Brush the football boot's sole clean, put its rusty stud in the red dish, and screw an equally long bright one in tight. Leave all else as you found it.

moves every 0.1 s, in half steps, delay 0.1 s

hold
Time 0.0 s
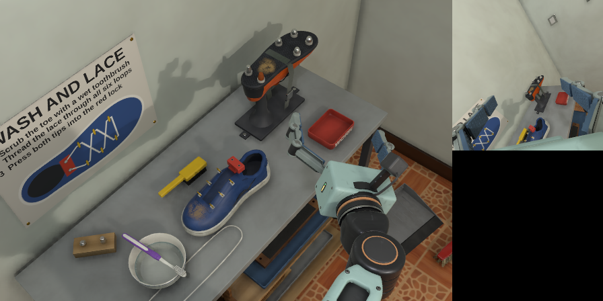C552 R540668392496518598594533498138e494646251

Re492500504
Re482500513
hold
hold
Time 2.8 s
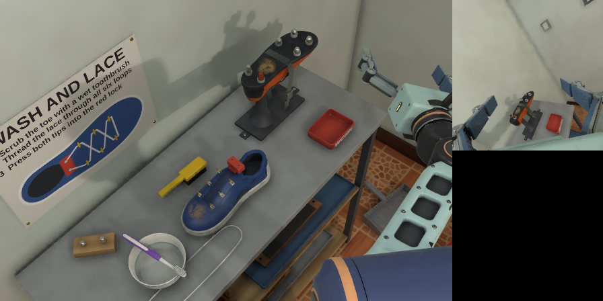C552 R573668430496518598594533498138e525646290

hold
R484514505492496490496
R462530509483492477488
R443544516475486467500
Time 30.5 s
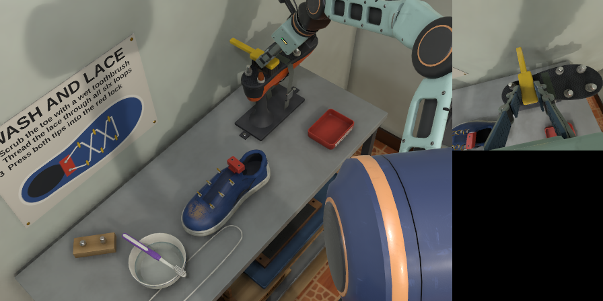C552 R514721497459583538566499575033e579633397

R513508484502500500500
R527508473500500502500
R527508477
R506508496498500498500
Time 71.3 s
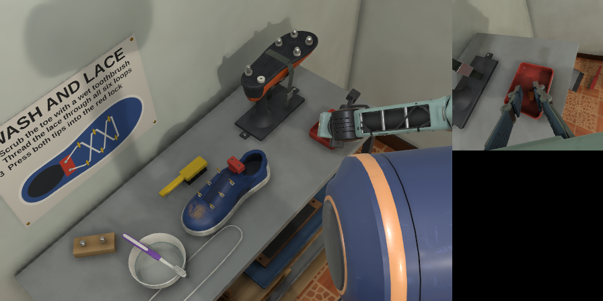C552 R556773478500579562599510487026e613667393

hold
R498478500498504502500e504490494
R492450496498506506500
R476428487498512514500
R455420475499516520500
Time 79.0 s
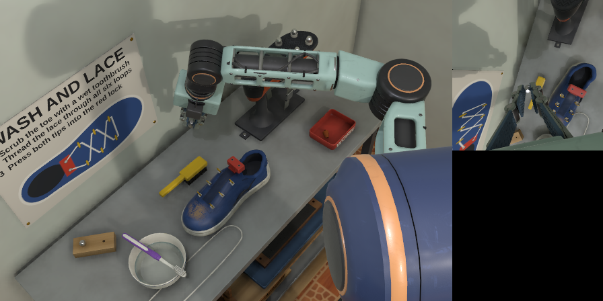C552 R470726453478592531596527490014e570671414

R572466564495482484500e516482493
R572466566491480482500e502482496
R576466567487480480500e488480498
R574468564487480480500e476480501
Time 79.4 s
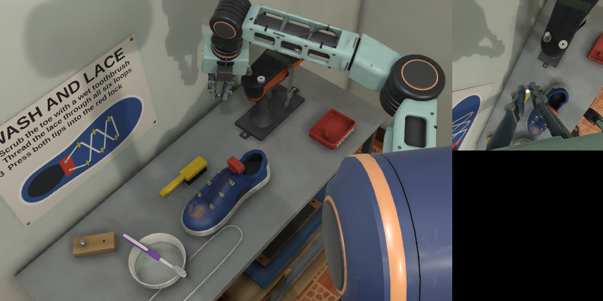C552 R486719468485596522599515504014e574667413

R570468564487480482500e462476503
R568474558485480482500e452482504
R562486554485480484500e442492506
R552518546486482488500
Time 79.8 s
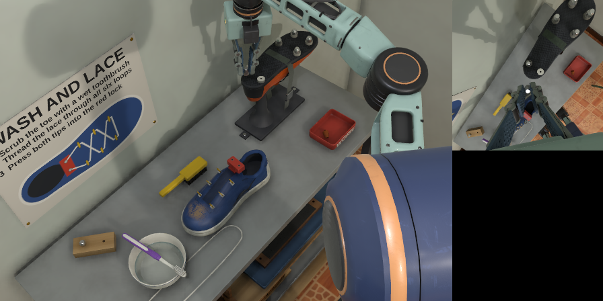C552 R502712481495599509598504518014e566663413

R541546539488484490500
R523552521494490494500
R508542508498494496500
R502522502
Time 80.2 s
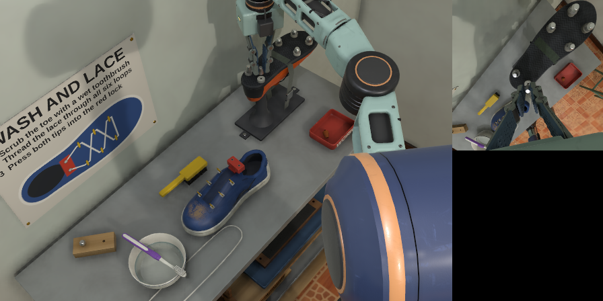C552 R509721488499600500596501528014e556666415

hold
hold
R500502500
R500504500
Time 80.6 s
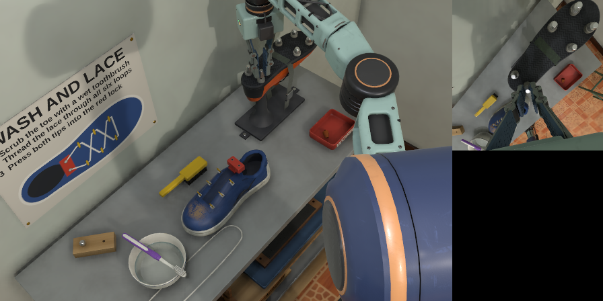C552 R510723488500600500596500529014e556667415

R500508500
R500510500
R500510500
R500500500
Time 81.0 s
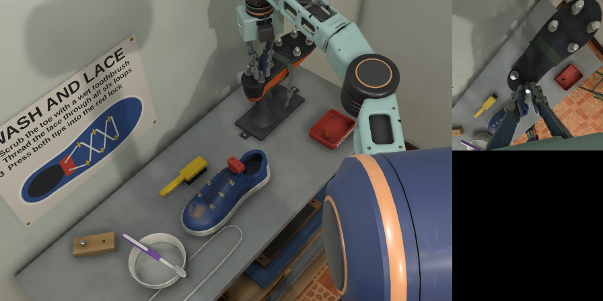C552 R510724488500600500596500528014e556668415

hold
hold
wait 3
R500498500
R500494500
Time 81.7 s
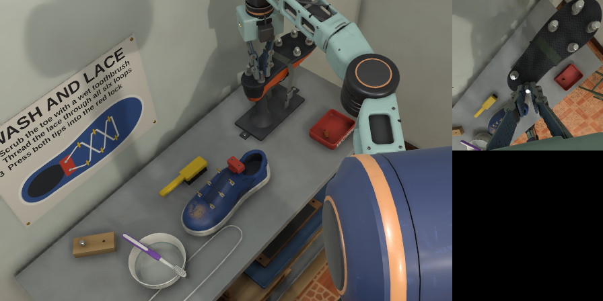C552 R510724488500600500596500529014e556668415

hold
hold
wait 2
R500502498
R500506498
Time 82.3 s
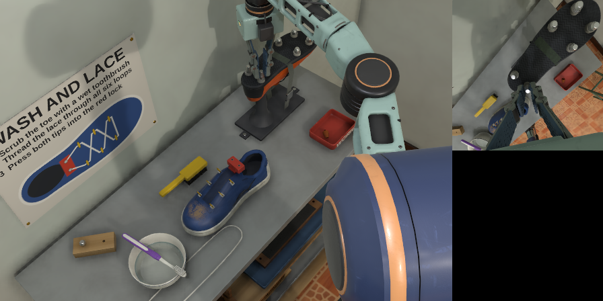C552 R510723488500600500596500529014e556667415

R500510498
R500508500
hold
hold
R500500500
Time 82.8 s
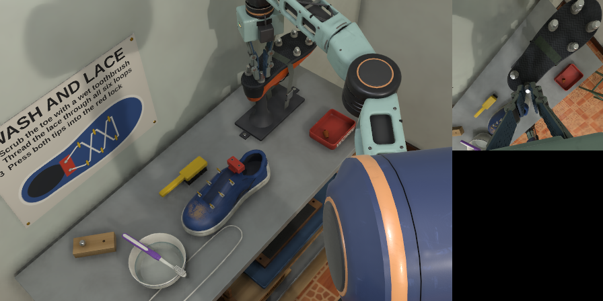C552 R510724488500600500596500528014e557668415

R500496500
R502496500
R502498502
R502504502
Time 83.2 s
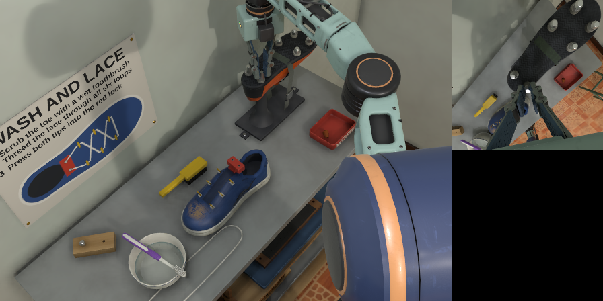C552 R510723488500600500596500528014e557667415

R500510500
hold
hold
R500500500
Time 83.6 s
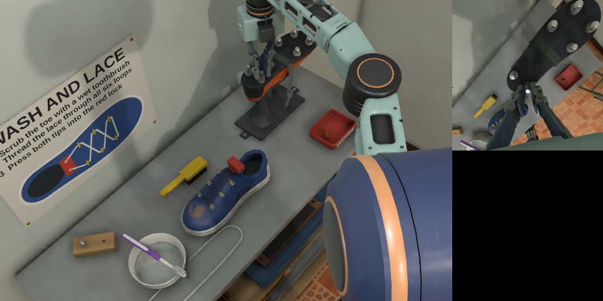C552 R510724488500600500596500529014e557668415

R500496500
R496496500
R494498498
R496504500
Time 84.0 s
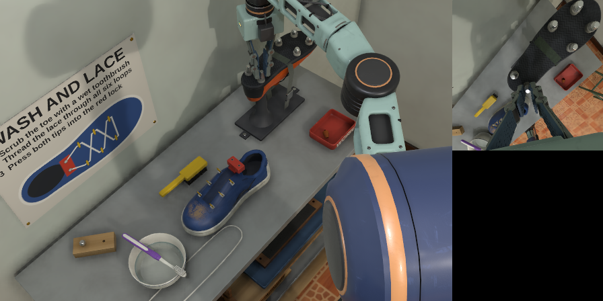C552 R509723488500600500596500529014e556667415

R500508500
R500508500
hold
hold
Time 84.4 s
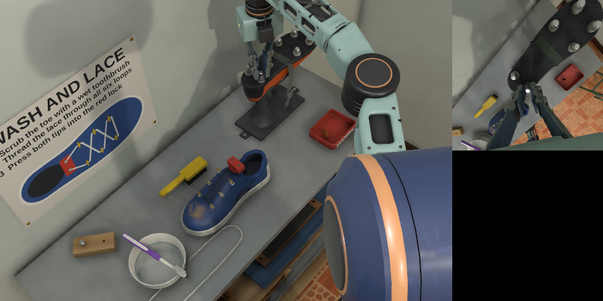C552 R509724488500600500596500528014e557668415

R500498498
R500494498
R498492498
hold
R498498496
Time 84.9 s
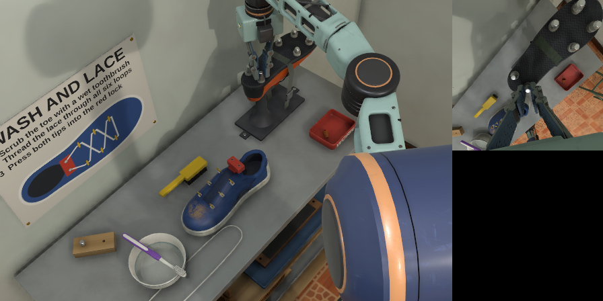C552 R509724488500600500596500528014e557667415

R500502496
R500508500
hold
hold
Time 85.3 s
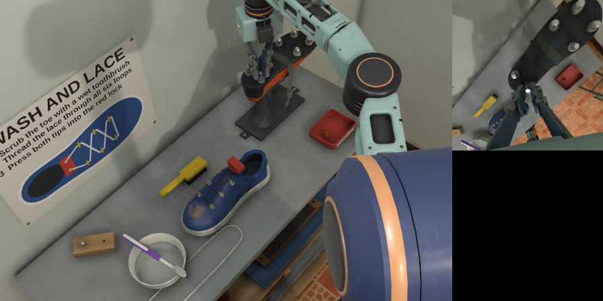C552 R509724488500600500596500529014e557667415

R500502500
R500498500
R502496504
R504498506
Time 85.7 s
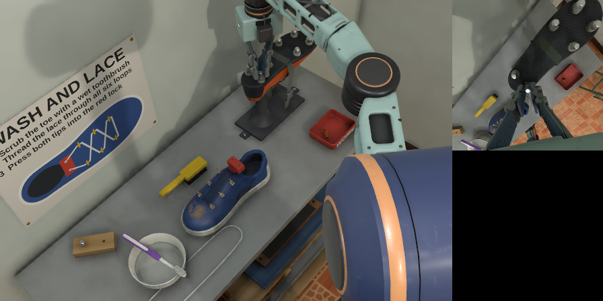C552 R509724488500600500596500529014e557667415

R502506504
R502510502
hold
R500508500
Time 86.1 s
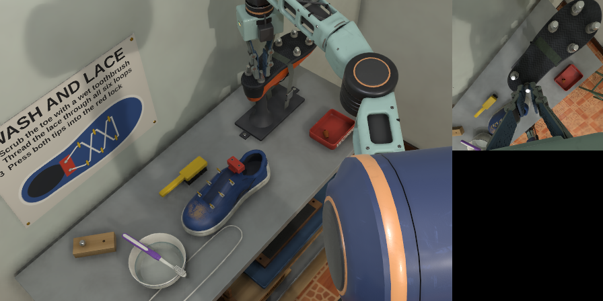C552 R510724488500600500596500529014e556667415

hold
hold
R502498502
R502494502
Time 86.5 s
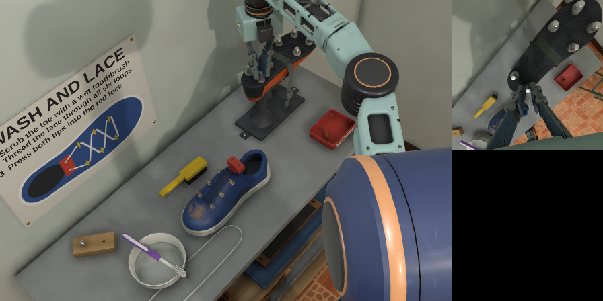C552 R509724488500600500596500529014e556667415

R500494500
R500498498
R498504498
R498508500
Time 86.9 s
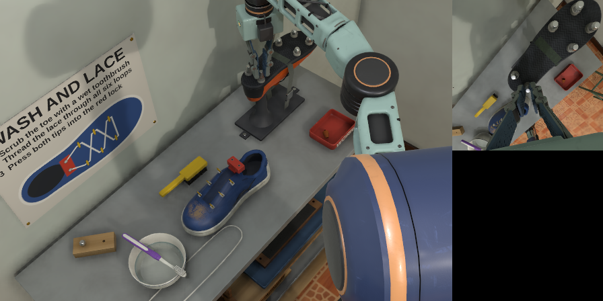C552 R509723488500600500596500528014e556667415

R498508500
hold
hold
R500498500
R500494500e498502500
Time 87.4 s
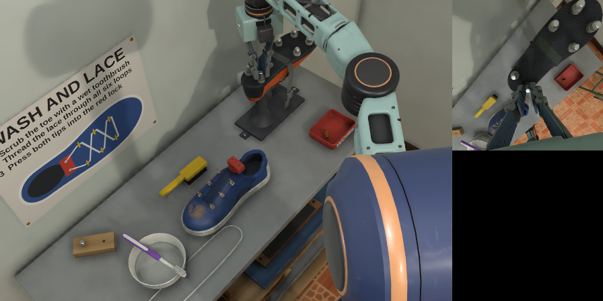C552 R509724488500600500596500528014e556667415

R502494502e498504500
R504498502
R504506502
R502510500
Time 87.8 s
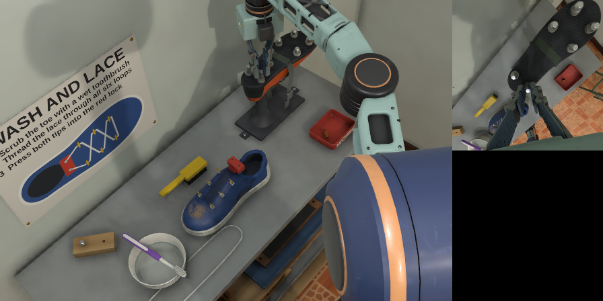C552 R510723488500600500596500529014e556667415

R500508500
hold
hold
R500502500
R500498500
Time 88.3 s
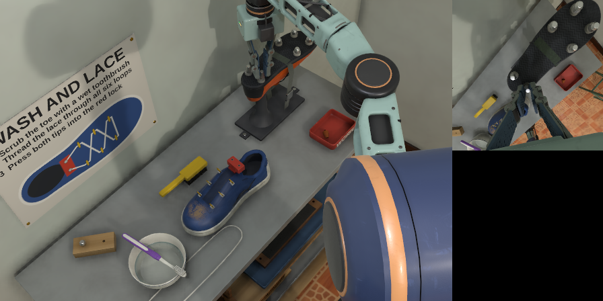C552 R510724488500600500596500529014e556668415

R500498498
R502498494
R502504496
R500508498
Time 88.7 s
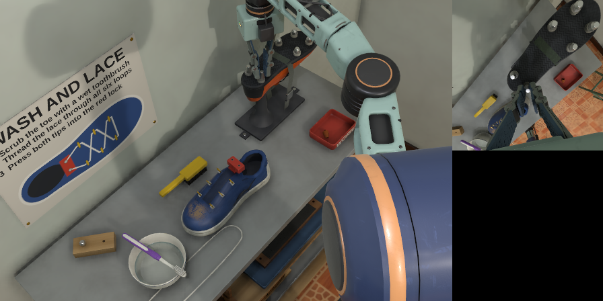C552 R510723488500600500596500528014e557667415

R500508500
hold
hold
R498502500
R498498500
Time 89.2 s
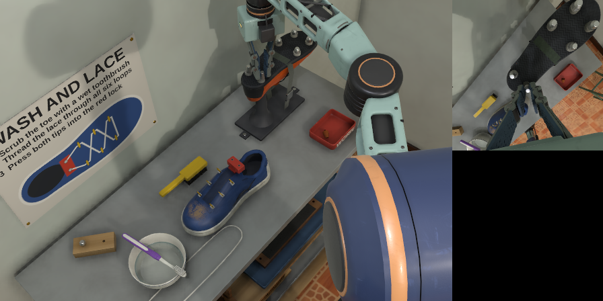C552 R510724488500600500596500528014e558667415

hold
R496498500
R496504500
R498510500
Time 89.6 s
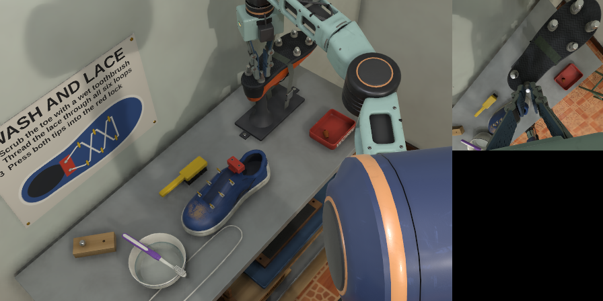C552 R510723488500600500596500528014e557667415

hold
hold
R500502500
R500498500
R500498502
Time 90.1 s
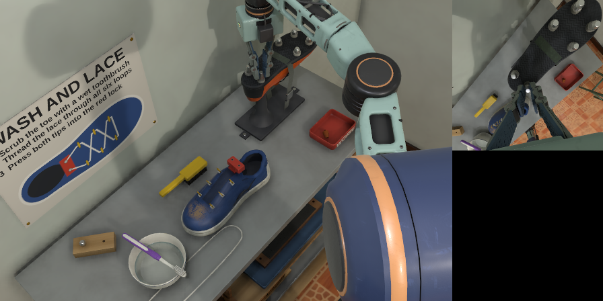C552 R509724488500600500596500528014e557667415

R498498506
R498504504
R498510502
hold
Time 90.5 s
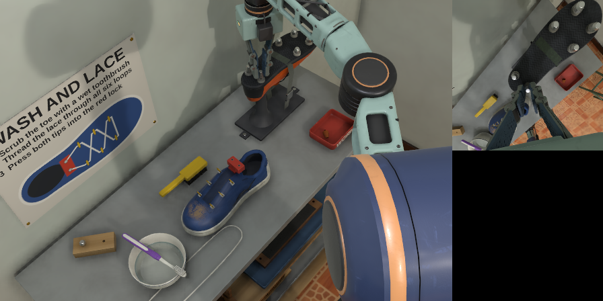C552 R509724488500600500596500529014e555667415

hold
R500502500
R502498500
R504498498
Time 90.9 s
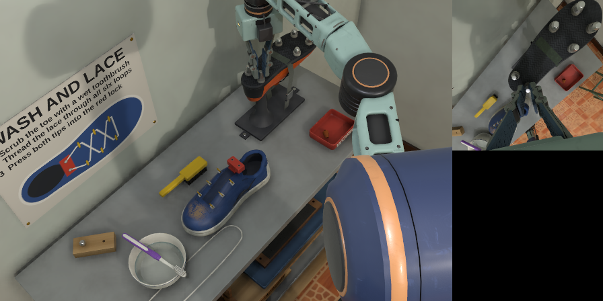C552 R509724488500600500596500529014e555667415

R504498494
R502504496
R500508498
R500508500
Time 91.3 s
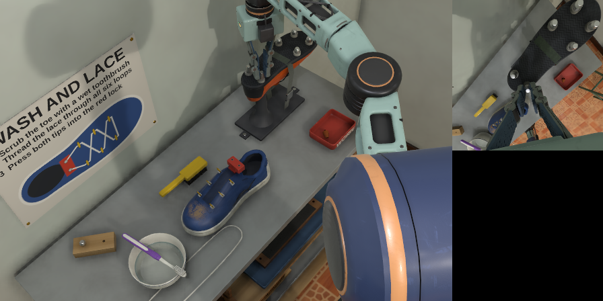C552 R510724487500600500596500529014e557667415

hold
hold
R500502500
R500498500
R498498502
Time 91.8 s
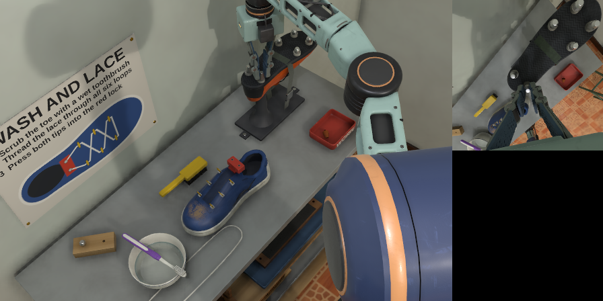C552 R510724487500600500596500529014e557667415

R494498504
R494504502e496510500
R498510500
R502508500
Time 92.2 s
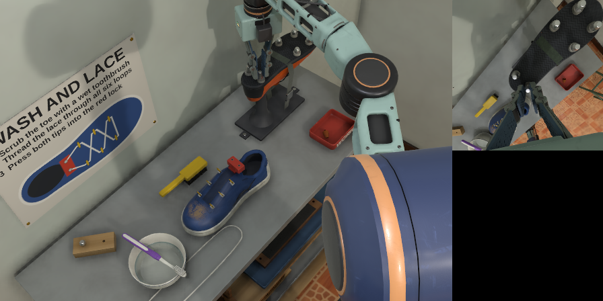C552 R509724488500600500596500529014e556667415

hold
hold
R502502500
R502498502
R504498504
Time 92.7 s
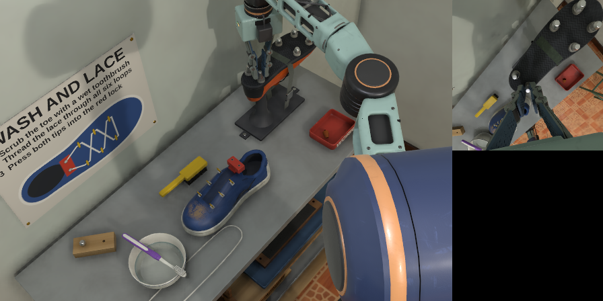C552 R509724488500600500596500529014e556668415

R504498504
R504504504
R502508502
R500508500
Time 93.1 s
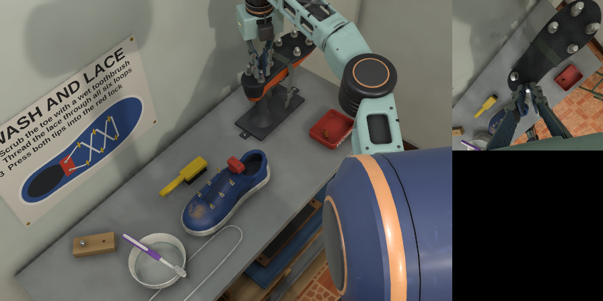C552 R510724489500600500596500529014e555668415

hold
hold
R500502500
R500498500
R502498496
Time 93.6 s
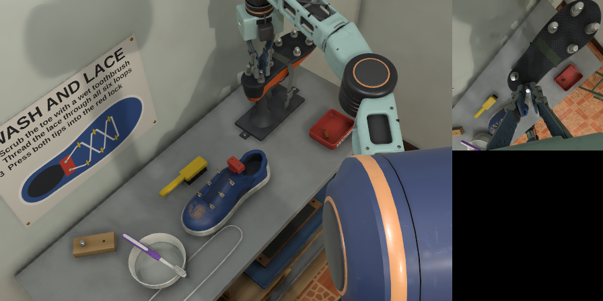C552 R510724489500600500596500529014e556668415

R502498494
R502504496
R500508498
R500508500
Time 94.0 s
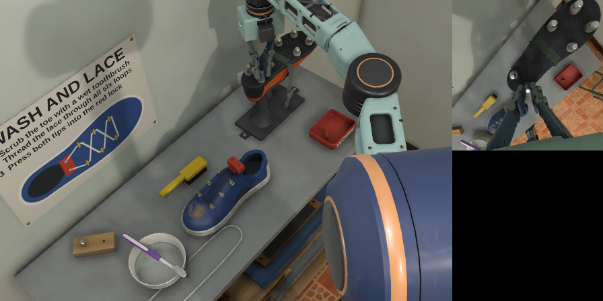C552 R510724488500600500596500528014e557667415

hold
hold
R500502500
R500496500
R498496500
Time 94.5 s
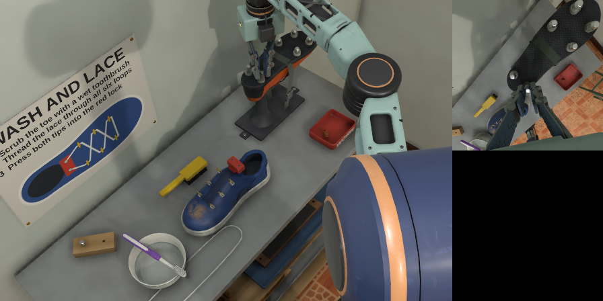C552 R510724488500600500596500528014e557667415

R494498500
R494506502
R498510502
R500508500
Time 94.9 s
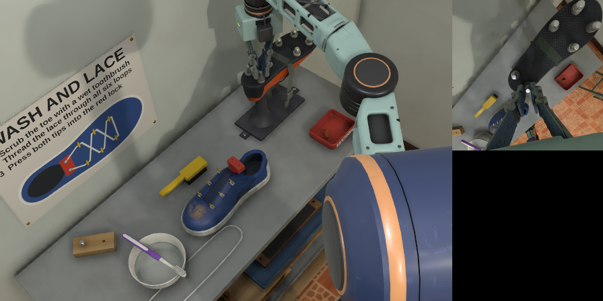C552 R509724488500600500596500529014e556667415

hold
hold
R500504500500546500500
R500504500500592500500e504504500
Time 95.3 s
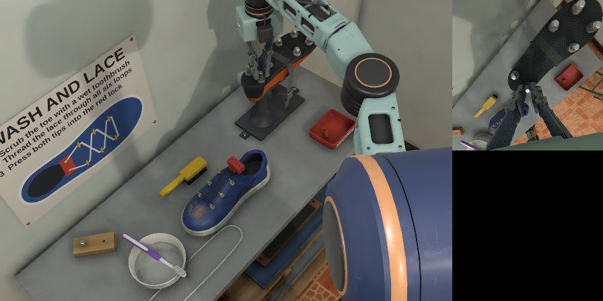C552 R509724488500600500597500524013e556667415

R500502500500608500500
R500504500498612500500
R500502500498610500500e498502500
R500502500500610500500
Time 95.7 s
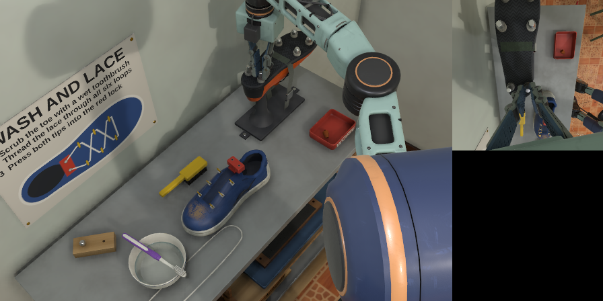C552 R510724488500600500584500446013e557667415

R500502500500612500500
R500504500500608500500e500502502
R500502500498610498500
R500502500498610500500
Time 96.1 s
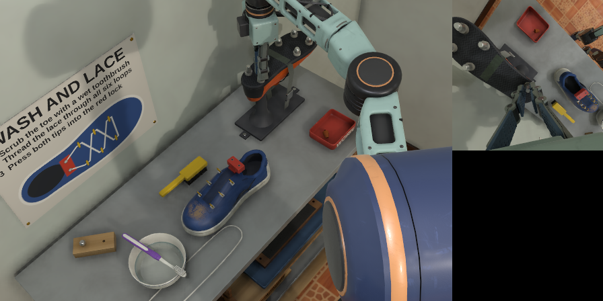C552 R510724488500600501516501401013e557667415

R498504498500612500500e504500500
R498504500500610500500
R498504500498610500500
R498504500500612500500e498498502
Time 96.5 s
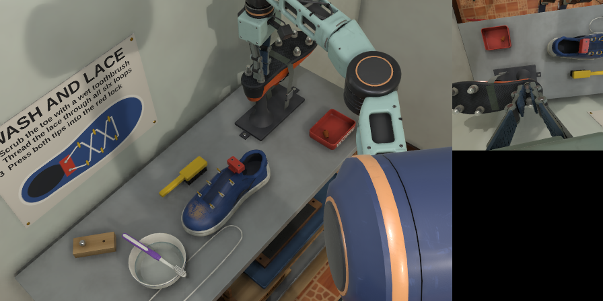C552 R510724488500600500437500423013e557666415

R498504500500612498500
R498504500500610500500e500502502
R498504500500610500500
R498504500500610500500
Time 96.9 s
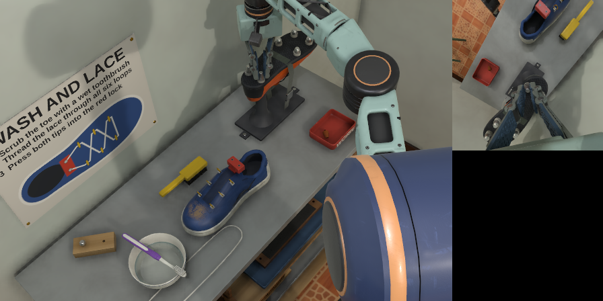C552 R509724487500600500400501496013e556665415

R498504500500612500500e498500502
R498504500500610500500
R498504500500608500500
R498502500500612500500e500500500
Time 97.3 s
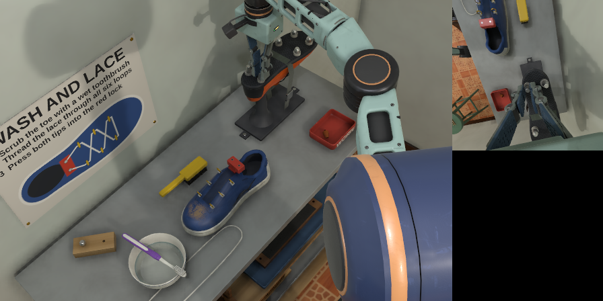C552 R509724488500600500430500572013e556665414

R500502502500610500500
R500500502500612502500
R500498500500610500500e500496500
R500496500500602500500
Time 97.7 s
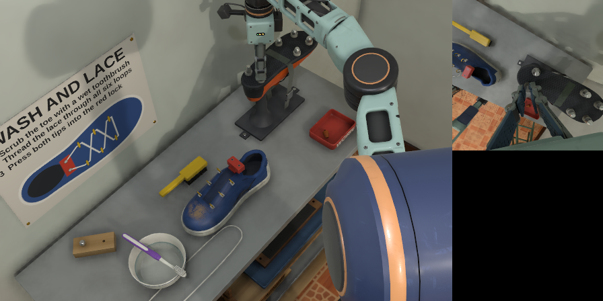C552 R509724488500600500507500600013e556663414

R500498500500570500500
R500498500500536500500
R498498500500520500500
R498498500500518500500
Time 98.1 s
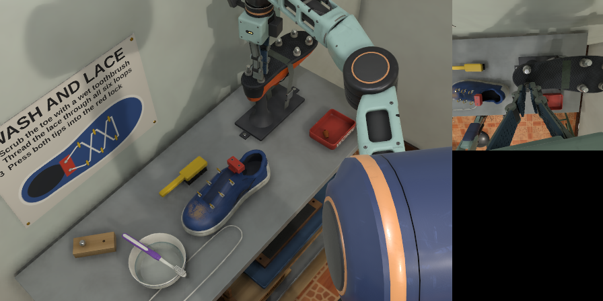C552 R509724488500600500550500586012e556663414

R500498500500518500500
R500500500500518500500
R500500500500518500500
R500500500500516500500
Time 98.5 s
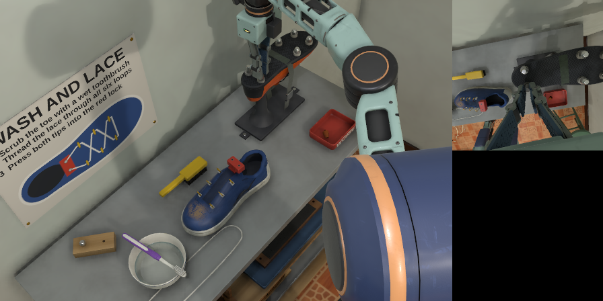C552 R509723488500600500562500579012e556662414

R498500500500516500500
R498500500500516500500e492476494
R494502496498516500500e478456489
R494502496498516500500e465442481
